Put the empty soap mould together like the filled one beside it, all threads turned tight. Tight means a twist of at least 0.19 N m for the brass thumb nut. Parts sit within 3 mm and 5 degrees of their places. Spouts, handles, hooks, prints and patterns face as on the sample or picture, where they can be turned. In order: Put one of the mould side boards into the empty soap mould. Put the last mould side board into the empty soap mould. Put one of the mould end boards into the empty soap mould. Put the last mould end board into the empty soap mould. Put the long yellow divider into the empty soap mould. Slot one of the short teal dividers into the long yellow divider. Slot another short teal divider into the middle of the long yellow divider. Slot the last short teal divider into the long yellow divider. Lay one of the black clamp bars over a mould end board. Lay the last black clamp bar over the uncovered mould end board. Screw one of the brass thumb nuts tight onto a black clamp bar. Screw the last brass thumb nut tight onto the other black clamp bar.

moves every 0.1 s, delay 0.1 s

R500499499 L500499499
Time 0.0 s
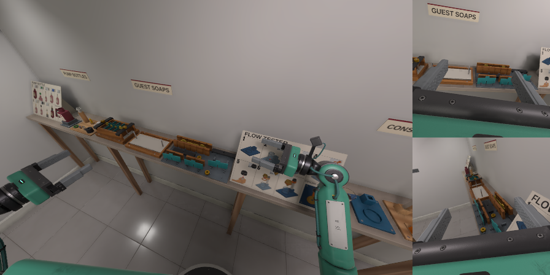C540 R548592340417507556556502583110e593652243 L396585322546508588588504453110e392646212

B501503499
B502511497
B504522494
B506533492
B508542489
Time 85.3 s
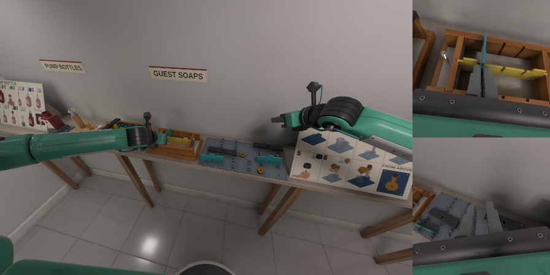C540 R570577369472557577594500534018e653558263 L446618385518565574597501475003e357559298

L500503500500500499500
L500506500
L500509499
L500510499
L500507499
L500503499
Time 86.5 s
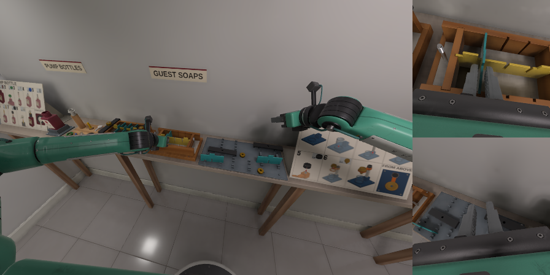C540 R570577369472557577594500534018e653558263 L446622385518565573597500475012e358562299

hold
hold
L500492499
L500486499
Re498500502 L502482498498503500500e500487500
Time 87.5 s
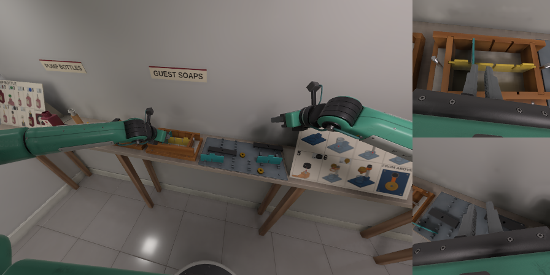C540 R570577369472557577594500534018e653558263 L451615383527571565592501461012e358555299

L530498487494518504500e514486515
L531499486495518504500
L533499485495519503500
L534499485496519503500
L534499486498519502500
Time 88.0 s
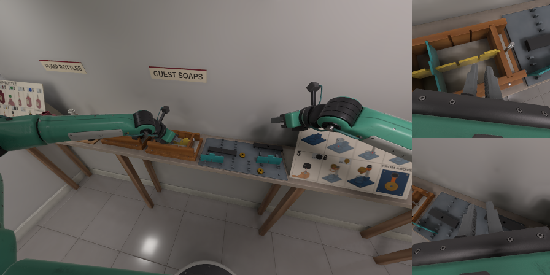C540 R570577369472557577594500534018e653558263 L466615376540580544574500433012e365549306

L535499485499519501500e518497516
L535500485500519500500e519498516
L535499485501520499500
L535500485501520498500
L534500486502519497500
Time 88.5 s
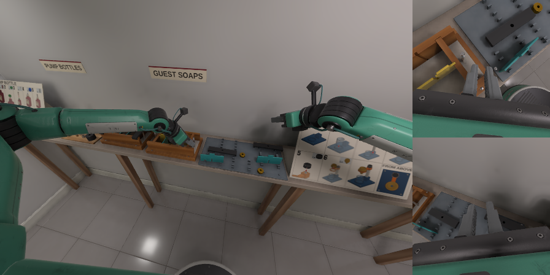C540 R570577369472557577594500534018e653558263 L485615368551581527546500411012e374548314

L533501486502518495500
L532501486502518493500
L529501487502518492500
L527501487501518492500
L524501488501517491500
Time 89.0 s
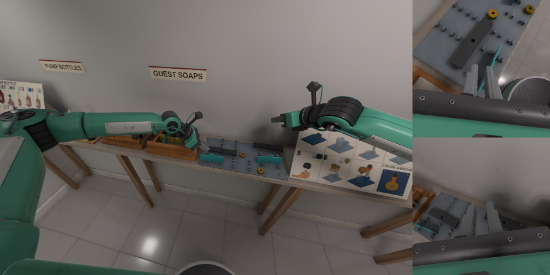C540 R570577369472557577594500534018e653558263 L503616361565575509513500401012e382556320

L521501489501516491500
L514501492500514492500
L508501494500511494500
L503501497500506496500
hold
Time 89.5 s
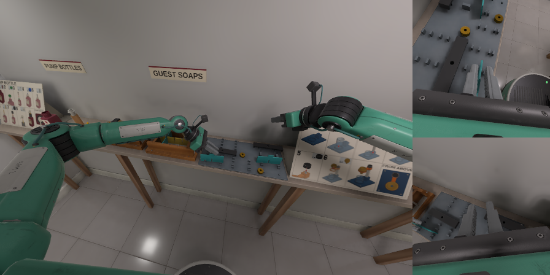C540 R570577369472557577594500534018e653558263 L512617356575565490486501401012e386569322

L499499499500500500500
hold
hold
L499503499
L499508499
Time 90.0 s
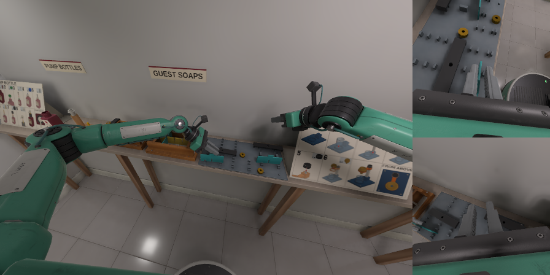C540 R570577369472557577594500534018e653558263 L512617356576564489485501401012e387570322

L499512499e503504501
L499514499
L499510499
L499505499
hold
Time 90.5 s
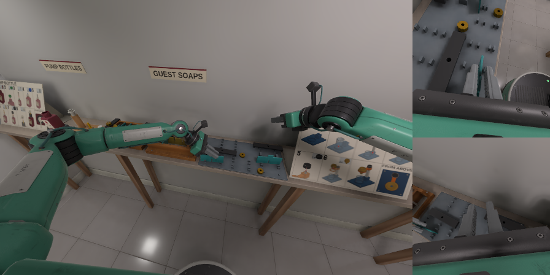C540 R570577369472557577594500534018e653558263 L512623356576564489485500401012e387573322

hold
L500499499500500500488
hold
hold
hold
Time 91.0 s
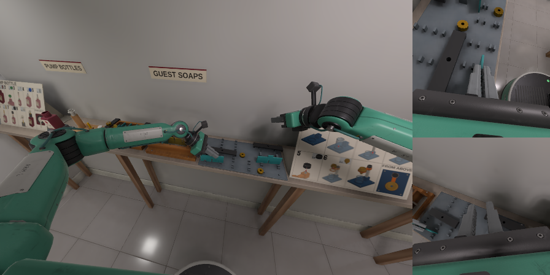C540 R570577369472557577594500534018e653558263 L512623356576564489485500401003e387573322

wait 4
L498500499
hold
hold
hold
L499496499
L499491499
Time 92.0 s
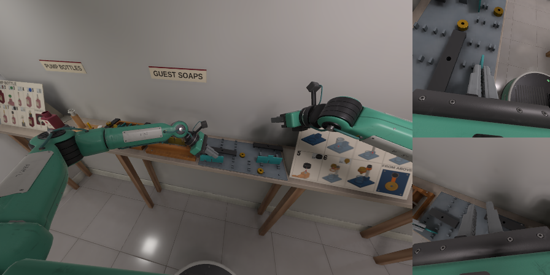C540 R570577369472557577594500534018e653558263 L512623356576564489485500401003e387573322

L499483499
L499479499
L499482499
L499487499
hold
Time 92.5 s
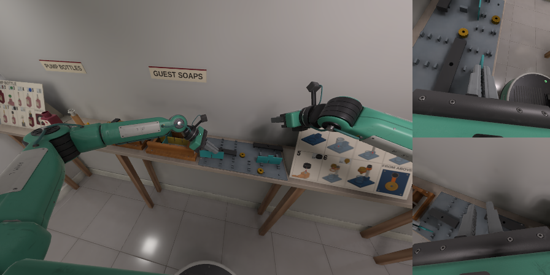C540 R570577369472557577594500534018e653558263 L512615356576564489485501401003e386569322

hold
hold
L498494501500496501500
L496488503500491501500
L490484507501487500500
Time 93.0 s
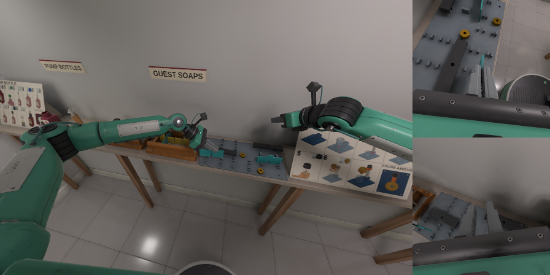C540 R570577369472557577594500534018e653558263 L511613357576565492489500401003e386568322

L485483510501484499500
L480484514500482500500
L477486515500481500500e486476490
L476488516500481500500e486477489
L474489517500481499500e488479489
